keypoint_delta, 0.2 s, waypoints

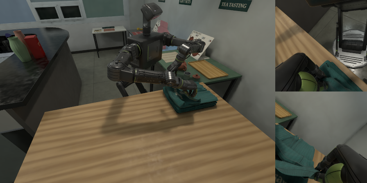R 326 519 616, 35 93 7, 92 -36 18, 1, tips 14 36 126, 21 52 126, 2 52 128, -12 47 122, -28 49 109. L 272 516 826, 34 94 5, 94 -34 -1, 1, tips 14 -36 126, 20 -53 126, 3 -50 127, -13 -47 122, -28 -49 109. Base. Camera 1488, -2 63 78, 100 3 0

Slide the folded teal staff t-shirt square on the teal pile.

R520479506495500497487504496t503526490i499486495m502489495r500500500l500500500 L521478506484507501492502498t503471489i499515494m502509496r500500500l500500500 B500500500
